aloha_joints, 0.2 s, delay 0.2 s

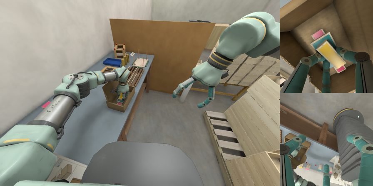R joints 110 53 -86 120 -98 105 49, 400 -189 336, 1 26 -97, -97 22 5, 112, tips 0 -64 147, 55 32 147, -56 33 147. L joints 83 16 -103 56 -122 92 88, 633 172 54, 3 13 -99, 27 95 13, 21, tips 0 36 147, 3 -8 146, -10 -6 143. Torso joints 372. Base. Head 3 45. Camera 108 3 629, 71 4 -71, 5 -100 0
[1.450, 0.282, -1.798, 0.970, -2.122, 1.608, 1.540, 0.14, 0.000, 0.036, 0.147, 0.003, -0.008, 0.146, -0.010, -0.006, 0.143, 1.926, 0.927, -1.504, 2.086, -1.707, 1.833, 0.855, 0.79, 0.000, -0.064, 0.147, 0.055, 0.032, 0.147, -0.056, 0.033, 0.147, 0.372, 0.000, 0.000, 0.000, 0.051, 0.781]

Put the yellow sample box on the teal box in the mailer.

[1.450, 0.282, -1.798, 0.970, -2.122, 1.608, 1.540, 0.18, 0.000, 0.039, 0.147, 0.006, -0.009, 0.146, -0.013, -0.007, 0.143, 1.926, 0.927, -1.504, 2.087, -1.707, 1.833, 0.855, 0.79, 0.000, -0.064, 0.147, 0.055, 0.033, 0.148, -0.056, 0.033, 0.147, 0.372, 0.000, 0.000, 0.000, 0.049, 0.781]
